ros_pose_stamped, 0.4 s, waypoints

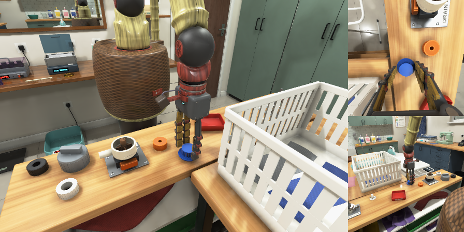R 576 -201 35, 0 1 -100, -96 30 0, 55. Camera 835 -527 391, -60 61 -52, 71 71 1
pose: {position: {x: 0.5761, y: -0.2008, z: 0.0350}, orientation: {x: -0.593, y: 0.805, z: 0.002, w: 0.001}}
gripper: {position: 0.0553}

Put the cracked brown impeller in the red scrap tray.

pose: {position: {x: 0.5705, y: -0.2087, z: 0.1037}, orientation: {x: -0.593, y: 0.805, z: 0.002, w: 0.001}}
